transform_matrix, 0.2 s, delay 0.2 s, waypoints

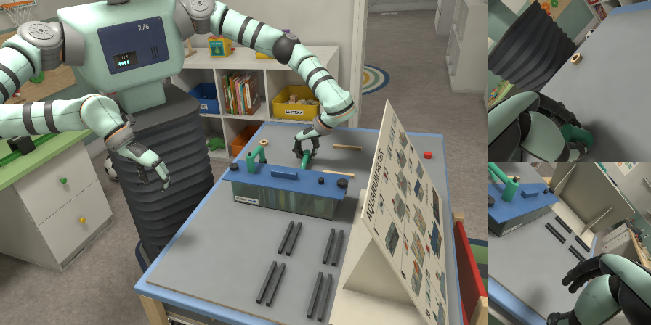R 461 -130 921, -1 -1 -100, 87 50 -1, 37, tips 12 14 104, 20 64 105, 5 64 105. L 443 339 796, 0 0 -100, 81 58 0, 14, tips 13 -24 104, 20 -52 105, 5 -50 105. Base. Camera 1160 -258 1364, -75 40 -52, 52 84 -11
right matrix: -0.499 0.866 -0.007 0.461 0.866 0.499 -0.005 -0.130 -0.001 -0.008 -1.000 0.921; gripper: 0.037; thumb: 0.012 0.014 0.104; index: 0.020 0.064 0.105; middle: 0.005 0.064 0.105
left matrix: -0.582 0.813 -0.005 0.443 0.813 0.582 0.000 0.339 0.003 -0.004 -1.000 0.796; gripper: 0.014; thumb: 0.013 -0.024 0.104; index: 0.020 -0.052 0.105; middle: 0.005 -0.050 0.105
base: 0.000 0.000 0.000

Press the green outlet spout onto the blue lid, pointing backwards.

right matrix: -0.492 0.871 0.000 0.461 0.871 0.492 -0.003 -0.130 -0.003 -0.002 -1.000 0.921; thumb: 0.011 0.014 0.104; middle: 0.006 0.066 0.105
left matrix: -0.792 0.610 0.005 0.461 0.610 0.793 -0.005 0.329 -0.007 -0.001 -1.000 0.829; gripper: 0.000; thumb: 0.015 -0.043 0.098; index: 0.018 -0.041 0.102; middle: 0.005 -0.041 0.101
base: 0.001 -0.001 0.000
